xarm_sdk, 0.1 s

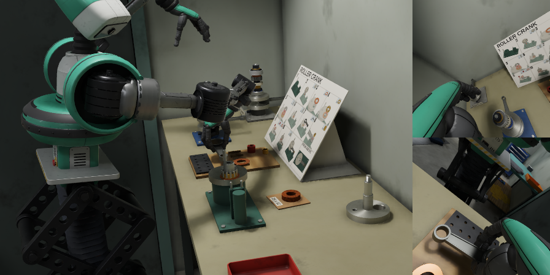R 449 63 61, 0 0 -100, -97 23 0, 19, tips 15 29 124, 24 62 126, 7 64 125, -10 40 60, -21 41 54. L 480 295 384, 0 -1 -100, -100 1 0, 96, tips 15 12 123, 21 -106 124, 4 -106 125, -13 -107 122, -28 -104 102. Base. Camera -193 -1471 660, 35 88 -32, 92 -39 -8
right.set_servo_cartesian([448.8, 62.7, 61.4, 179.9, -0.1, -103.4])
right.set_gripper_position(172)
right.move_thumb(14.9, 28.8, 124.2)
right.move_index(24.3, 62.3, 125.8)
right.move_middle(6.9, 64.0, 125.1)
right.move_ring(-9.8, 40.1, 59.7)
right.move_little(-20.8, 40.7, 54.1)
left.set_servo_cartesian([480.3, 294.8, 384.2, -179.8, -0.5, -90.6])
left.set_gripper_position(850)
left.move_thumb(15.1, 12.0, 123.1)
left.move_index(21.1, -105.7, 124.2)
left.move_middle(4.0, -106.2, 125.3)
left.move_ring(-12.5, -106.9, 121.6)
left.move_little(-28.1, -104.4, 102.2)
base.move(0.0, 0.0, 0.0)

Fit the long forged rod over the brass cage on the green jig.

right.set_servo_cartesian([442.2, 40.5, 109.0, 179.8, -0.1, -103.5])
right.set_gripper_position(39)
right.move_thumb(17.0, 50.0, 116.7)
right.move_index(22.0, 50.4, 121.9)
right.move_middle(6.1, 53.9, 121.2)
right.move_ring(-9.8, 41.1, 57.5)
right.move_little(-20.9, 40.5, 52.6)
left.set_servo_cartesian([480.0, 294.4, 384.4, -179.7, -0.5, -90.6])
base.move(0.1, 0.2, 0.0)
